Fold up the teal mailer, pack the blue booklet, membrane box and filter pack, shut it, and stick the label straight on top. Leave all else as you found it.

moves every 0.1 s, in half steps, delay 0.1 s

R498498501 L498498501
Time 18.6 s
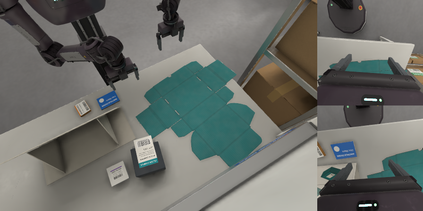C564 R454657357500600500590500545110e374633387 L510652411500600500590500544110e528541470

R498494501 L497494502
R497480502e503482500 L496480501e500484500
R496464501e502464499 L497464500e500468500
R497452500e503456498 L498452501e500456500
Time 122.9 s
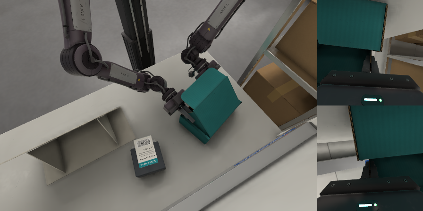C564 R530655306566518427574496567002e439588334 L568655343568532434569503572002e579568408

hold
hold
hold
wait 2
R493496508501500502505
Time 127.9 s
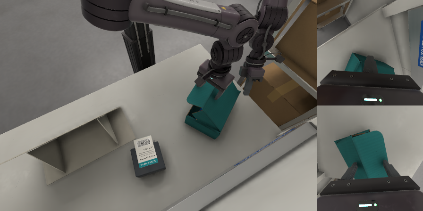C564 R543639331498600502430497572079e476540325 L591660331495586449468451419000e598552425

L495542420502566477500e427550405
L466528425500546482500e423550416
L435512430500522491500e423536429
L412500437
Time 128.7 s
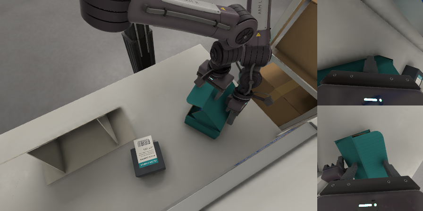C564 R542639331498600502430497572079e476540325 L567667306488588453435458437000e575562402

hold
hold
L499498503
hold
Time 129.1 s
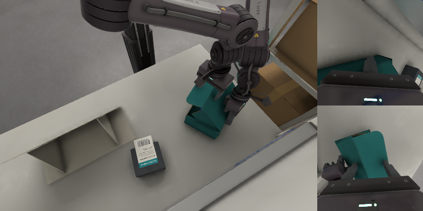C564 R543639331498600502430497572079e476540325 L568667306488588453435458437000e575562402

R497498504
hold
hold
R497498504500490500500 L505496509500492500500
R497500504500478500497 L511496512500482500500
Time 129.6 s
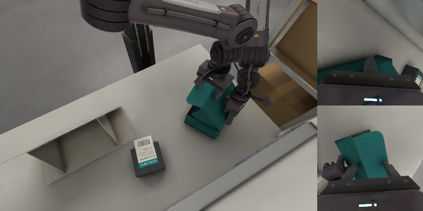C564 R542639331498600502428497569079e476540325 L568667306489588453436458435000e576562402

R499500503500474500500 L512498514500480500500
R501502502501476502500 L513500516500482500500
R505510497502484504493 L514500522500484500500
R508518494502494504493 L512500528500486500500
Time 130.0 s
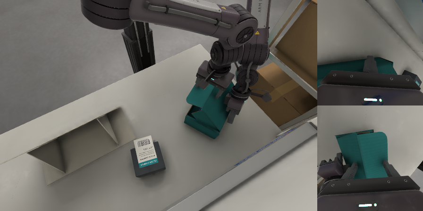C564 R543640331497600502418496557072e479539326 L571667309496588452445458428000e579561405

R505518497496500493500 L508498520499492498500
R501516502488500481496
R496514502484500477500
R496512502484502477494 L496498500
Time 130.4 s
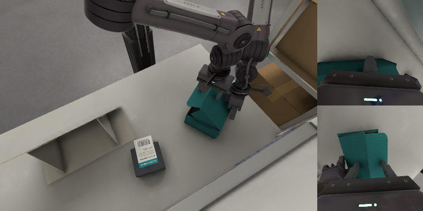C564 R544644331506600496417508556065e474541323 L572667312498588452449458425000e581561406

R498512501485502476496
R498514501486500478497
R500514500485500479500
R501514502484500477493e475508490
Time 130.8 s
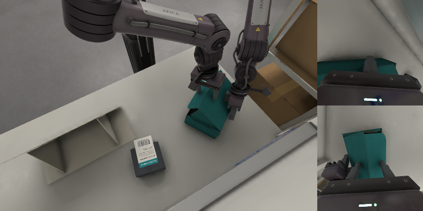C564 R544647331521597486420525554060e466543321 L572667311498588452449458425000e581561406

R503512501484500477500
R500510500484500477500
R504508498485500476497
R504506498486500478500
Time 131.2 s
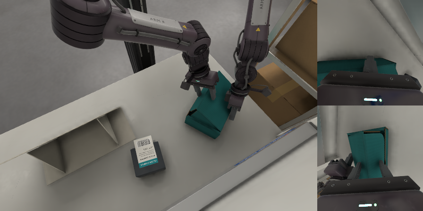C564 R544649330537589475426545550051e461545319 L572667311498588452449458425000e581561406

R502504499491500487500
hold
R502500499
hold
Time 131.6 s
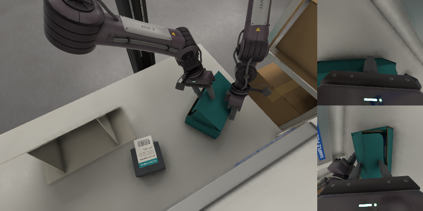C564 R544650330544585470430553547051e459546319 L572667311498588452449458425000e581561406

hold
hold
R503508501493500490500
R501516502488500481505
R492522506491500487500e487526500
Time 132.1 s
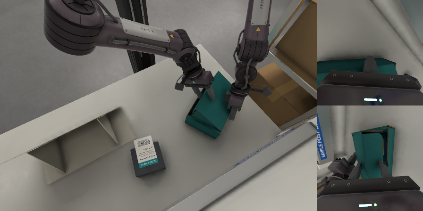C564 R544652330551579466435561544051e458548319 L572667311498588452449458425000e581561406

R488524508496500497510e487532502
R488516508505500511500
R490504507515500520514
R495498507517500525500
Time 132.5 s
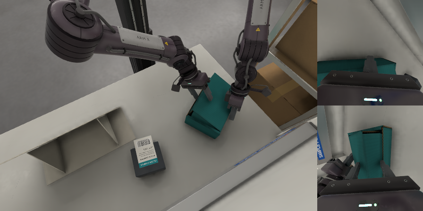C564 R542655332545584470430554547065e456552319 L572667311498588452449458425000e581561406

R493496508518500527505
R491496509518500527500
R488500508515500526500
R487518509514500522500
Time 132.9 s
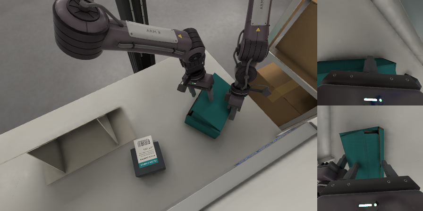C564 R541654333528594482422533552071e462551320 L572667311498588452449458425000e581561406

R486536512511500517500
R488544508508500512500
R492542506506500508500e523516510
R496526505e518512509
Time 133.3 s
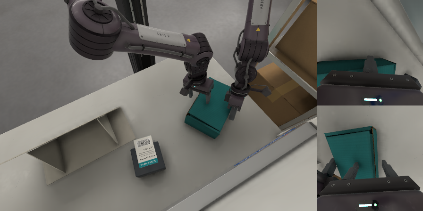C564 R539664334518598488419522555071e466554322 L572667311498588452449458425000e581561406

R497504504501500502503e506506504
R492472506e495486496
R487442509500500500505
R486428512
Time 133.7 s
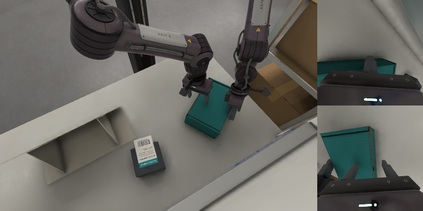C564 R537656335518598488419521555075e464551321 L572667311498588452449458425000e581561406

R485434510
R492460506
hold
hold
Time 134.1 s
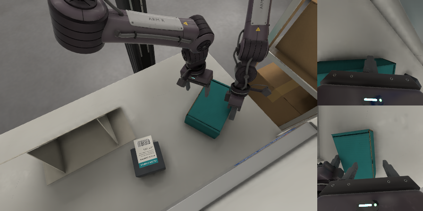C564 R535649337518598489419521555075e462547319 L572667311498588452449458425000e581561406

hold
R488496490482500478495 L504464500
R479492481466502455490e418504486 L511432499500500500510
R475488486467504454500e416508489 L510426515510500497500
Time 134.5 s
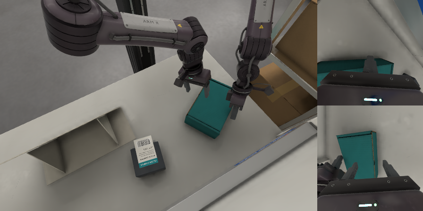C564 R533648334537589474426545550066e453547318 L574658311499588453449459425000e584557407

R481488489474504462500e424522496 L503440537520500494500
R485490488476502467495e433520501 L504446543521500494520
R486492489478502471500 L509452543521502494500
R489492492479504472500 L508456538519502493500
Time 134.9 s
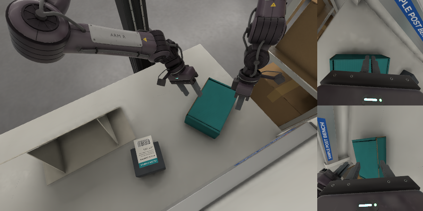C564 R530646331556572458441569542060e439550317 L575646320503594467446473420020e587545408

R489492492480502474500 L506460538517500494500e495460489
R489490492483500475500e527506500 L505460536518500495500
R489488492483502475495e504546507 L505458536518500495510
R485490492479502472500e490580516 L504454538518500495500
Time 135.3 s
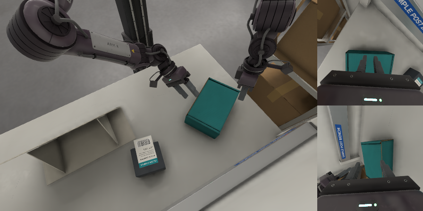C564 R527644329566555449456584532055e442553318 L576637327507597479445486418030e586537407

R482490491478502471500e493584522 L503450541520502494500
R482488491477502469500e496580527 L504448543520502492500
R483486493476504467495e491580531 L503458537517500494500
R481486494475504464500e462588544 L504478521510500497500
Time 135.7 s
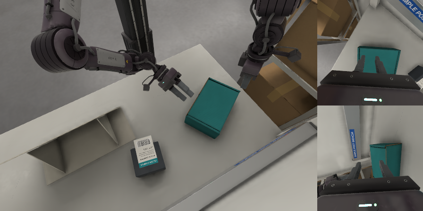C564 R523642326574533441474594520050e439571323 L577628334511599491444498417030e585529407

R480486492472502463500e426594561 L502494508
R469488489475508468500e412588574
R452498482486526482500e418576585
R438508476499542494500e429568595
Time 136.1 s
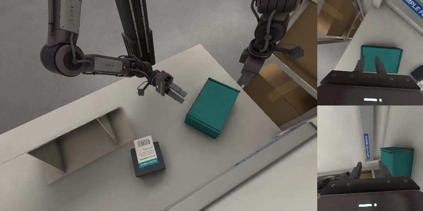C564 R515641322569507428496600506050e422589339 L577627335511599492444500417030e585528407

R430514473506552499500e441564604
R425518471510556502500e456562615
R420522471511558503500e473558626
R415524470512562505500e496556637
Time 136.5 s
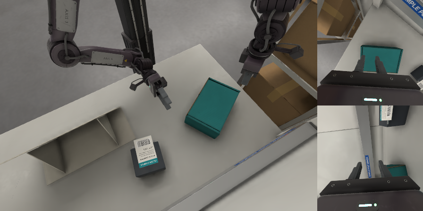C564 R497646315533515407498599515050e411602364 L577628335511599492444500417030e584528407

R408524471514566506500e521552642
R405524472514568506500e547544635
R424520483511552503500e553530599
R464510496505526502500e534514545
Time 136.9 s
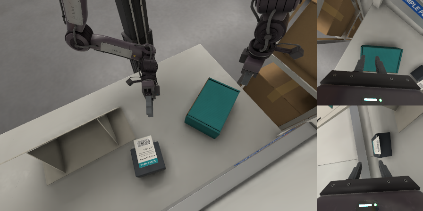C564 R481650311493523403502597523050e418611391 L577628335511599492444500417030e584528407

hold
hold
hold
hold
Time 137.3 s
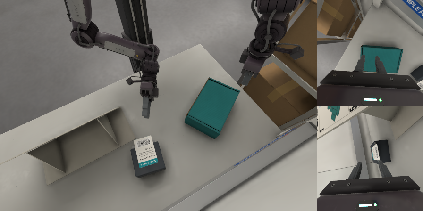C564 R480650310490524403502597524050e419612392 L577628335511599492444500417030e584528407

hold
L498496505
R501498502
R501498502
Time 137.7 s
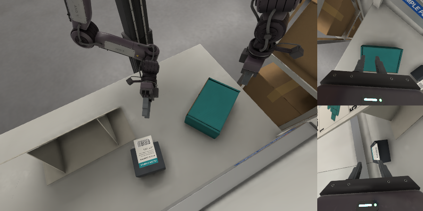C564 R480650310490524403503597524050e419612392 L577627335511599492444500417030e585528407

R501498502
hold
R500500500500500500489
R497516486502500499500e509502509
R493534470504500500483e517504520
R492540463500500500500e525508523
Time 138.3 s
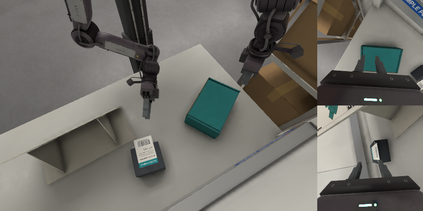C564 R480653308490525404503597525050e421612394 L577627335511599492444500417030e585528407

R493538461496500500479e531510509
R495536460489500501500
R496532457487500500494
R494524454491500500500
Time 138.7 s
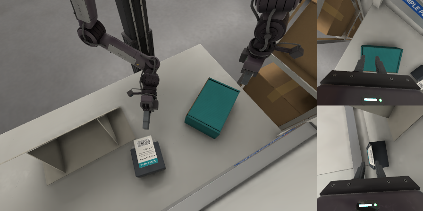C564 R478662298490520402502598519024e428614393 L577627335511599492444500417030e585528407

R495514451
R494506467
hold
L498498505
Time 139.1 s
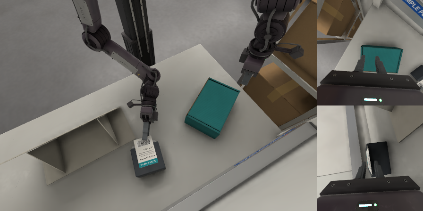C564 R478665289490517402502599517024e430614389 L577628335511599492444500417030e585528407

R500496504500500500476
hold
hold
hold
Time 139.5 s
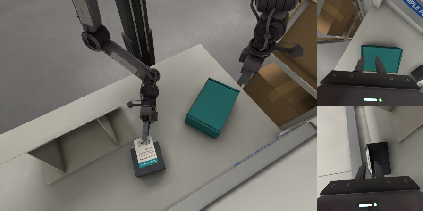C564 R478665290490517402502599517024e430614389 L577627335511599492444500417030e585528407

hold
hold
hold
R499498507
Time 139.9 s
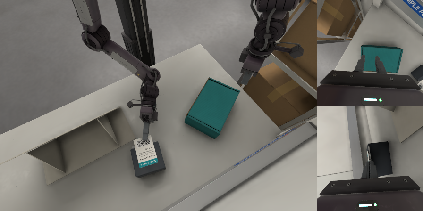C564 R478664290490516402502599515001e431614389 L577627336511599492444500417030e585528407

R500484513
R501468524
R501458529
R502452535
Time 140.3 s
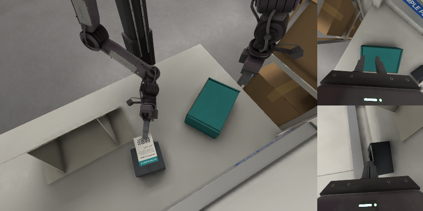C564 R478659293490517402502598517000e426614392 L577628335511599492444500417030e585528407

R503450537
R503466523e494498519
hold
hold
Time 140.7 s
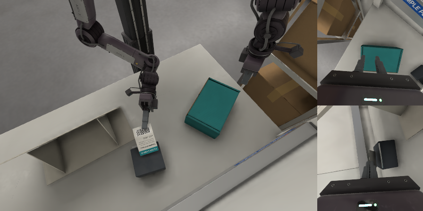C564 R478651298490518402502598517000e424613396 L577627335511599492444500417030e585528407

R498498501498500501500
R503496505498498501500
R538482521500488500500
R577468541500476500500
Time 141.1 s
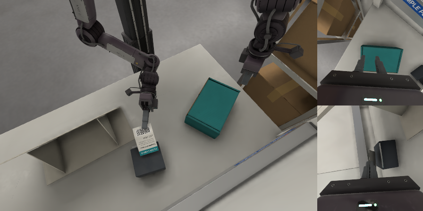C564 R480651299491517402501599517000e423613396 L577628335511599492444500417030e585528407

R596468552500470500500
R603478555500468500500
R604488554500468500500
R604492554499468498500
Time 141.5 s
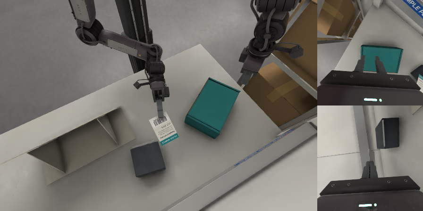C564 R501645310514518403497598517000e424613397 L577627335511599492444500417030e585528407

R604496554497468499500
R603498557498468501500 L495502498500500500491
R603502557500468500500 L465524475
R601508556500468500500 L433554449500498500482
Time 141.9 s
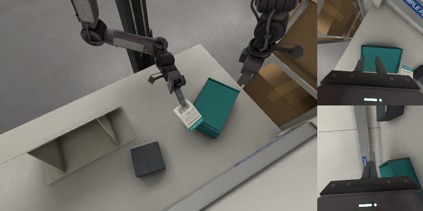C564 R525645322537517408493599515000e429614396 L576628334511599492444500417030e582530404

R600516554500468500500 L419576443
R594520551502470499500 L425582451
R559514535502480499500 L455552474
R520504517 L484516495
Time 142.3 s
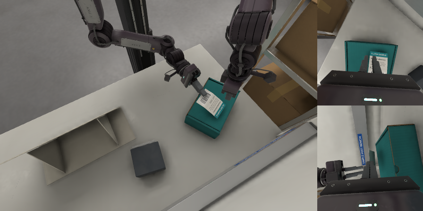C564 R547649333557517419490599514000e436615395 L560645322511599493445501417012e567543393

hold
L501498506
hold
hold
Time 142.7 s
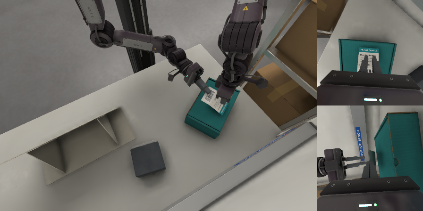C564 R547649334557517420490599514000e436615395 L560645323511599492445500417012e567543393

R496500497 L498500501
R496500497 L498500501
hold
hold
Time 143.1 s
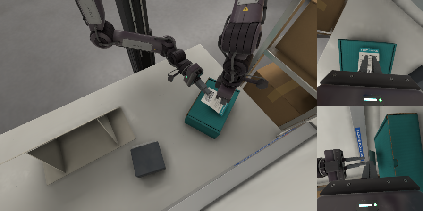C564 R547649333557517420490599514000e436615394 L560646322511599493445500417012e567543393

R498502501 L501502502500500500509
R496514502 L506524499
R496528502 L507548496500500500518
R496532502 L509558495
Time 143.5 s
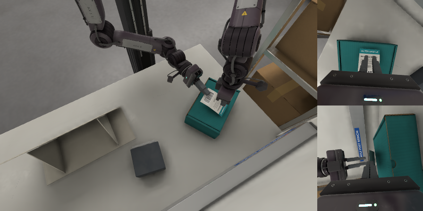C564 R546653333557517420490599514000e437615394 L561653321511599493445500417013e564548392

R496528502 L511554495
R497522504 L508544498
R498514505 L503530501
R497506504 L504516503
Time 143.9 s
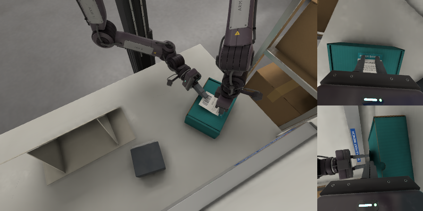C564 R546657334557517420490599514000e438615395 L562661320511599493445500417030e559556391

R497502504500500500510 L504508503
hold
L504508500
hold
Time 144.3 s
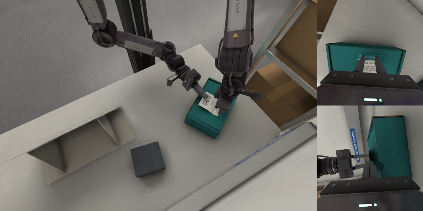C564 R546658334557517420490599513000e439615395 L563661320511599493445501417031e557557391

hold
L504508503
hold
L502506504497500499500
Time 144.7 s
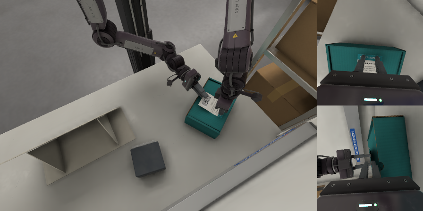C564 R546658334557517420490599514010e439615395 L563662320511599493445500417030e557557391

R496498505
R483492520e481498498
R467488537500498500500
R457492535504496503503
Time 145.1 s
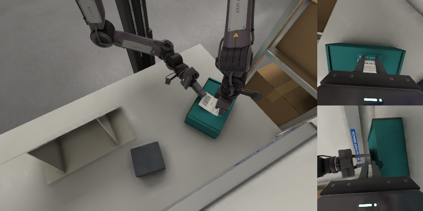C564 R541656339558518421490598515010e434615395 L563662320511599492445500417030e558556391

R456496523507492505490
R456502507512486510500
R459510499515482512500
R467524497513486511500
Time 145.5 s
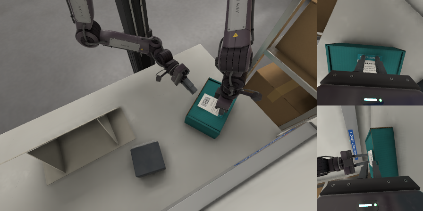C564 R532657341564528428481596521013e418611391 L563662320511599492445500417030e558556391

R481536498509490509500
R497548504
R506554504
R522540500
